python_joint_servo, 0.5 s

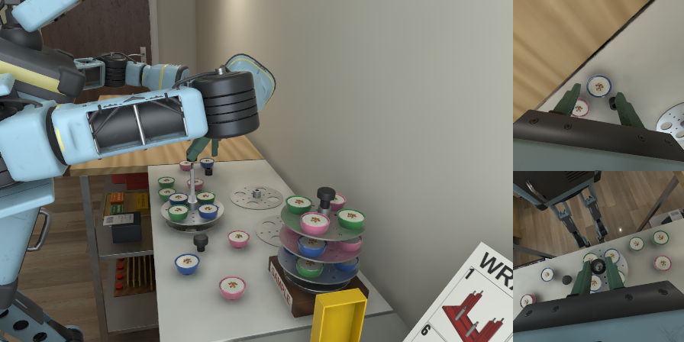R joints 124 16 -98 83 136 -92 80, 416 -15 187, -55 16 -82, 27 96 1, 25. L joints 115 46 -101 79 94 -80 58, 578 329 62, 0 -1 -100, 43 -90 1, 63. Torso joints 440. Camera 139 -879 507, 43 82 -37, 89 -45 5
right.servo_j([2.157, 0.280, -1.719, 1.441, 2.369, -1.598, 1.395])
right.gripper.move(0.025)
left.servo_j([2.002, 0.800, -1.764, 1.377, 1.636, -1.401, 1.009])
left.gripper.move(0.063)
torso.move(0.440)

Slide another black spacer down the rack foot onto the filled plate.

right.servo_j([2.073, 0.290, -1.751, 1.467, 2.288, -1.524, 1.377])
right.gripper.move(0.001)
